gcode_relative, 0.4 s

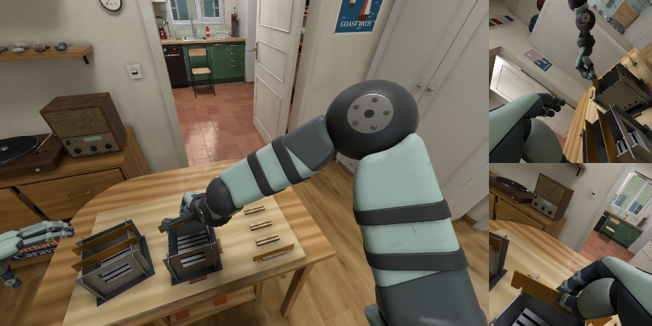R 494 29 186, 10 38 -92, 99 -2 10, 0, tips 12 36 104, 20 43 106, 5 45 105, -8 36 47. L 445 306 233, 19 -37 -91, -41 81 -42, 81, tips 13 22 96, 18 -101 97, 3 -102 98, -10 -102 95. Base. Camera 135 -25 644, 73 -25 -63, -32 -95 0

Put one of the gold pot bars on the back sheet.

T1 G91 G1 X1.7 Y0.0 Z-5.8 A0.0 B0.6 C-4.8 S0.1
